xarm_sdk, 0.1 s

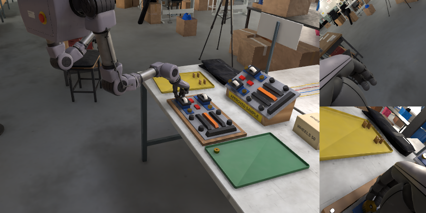R 510 -280 43, 0 0 -100, 100 -6 0, 15, tips 12 32 124, 22 63 125, 5 62 125, -11 40 61, -27 38 56. L 441 302 217, 0 0 -100, -79 -61 0, 60, tips 15 -9 124, 24 -84 125, 5 -84 125, -11 -40 66, -27 -38 60. Base. Camera -609 -1061 773, 67 55 -50, 64 -76 2
right.set_servo_cartesian([509.7, -280.0, 43.1, 179.8, -0.3, 86.3])
right.set_gripper_position(134)
right.move_thumb(11.5, 32.3, 124.1)
right.move_index(21.9, 62.8, 125.4)
right.move_middle(5.0, 62.1, 125.3)
right.move_ring(-11.4, 40.0, 61.1)
right.move_little(-27.1, 37.6, 55.6)
left.set_servo_cartesian([441.5, 301.8, 216.9, 179.8, 0.1, -52.6])
left.set_gripper_position(530)
left.move_thumb(15.3, -9.4, 124.1)
left.move_index(23.9, -84.1, 125.2)
left.move_middle(5.0, -84.5, 124.9)
left.move_ring(-11.3, -39.8, 65.9)
left.move_little(-27.1, -37.8, 59.6)
base.move(0.0, 0.0, 0.0)

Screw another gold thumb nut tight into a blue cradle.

right.set_servo_cartesian([509.4, -280.7, 43.2, 180.2, 0.1, 72.7])
right.set_gripper_position(3)
right.move_thumb(21.1, 72.3, 103.1)
right.move_index(20.0, 40.4, 116.4)
right.move_middle(5.0, 41.7, 114.3)
right.move_ring(-11.4, 40.5, 58.2)
right.move_little(-27.1, 38.1, 53.6)
left.set_servo_cartesian([441.6, 301.4, 216.9, 179.8, 0.1, -52.6])
left.set_gripper_position(529)
left.move_thumb(15.5, -9.1, 124.2)
left.move_index(24.0, -83.9, 125.2)
left.move_middle(5.0, -84.9, 124.8)
left.move_ring(-11.5, -39.6, 65.4)
left.move_little(-27.1, -37.8, 59.7)
base.move(-0.1, 0.1, 0.0)
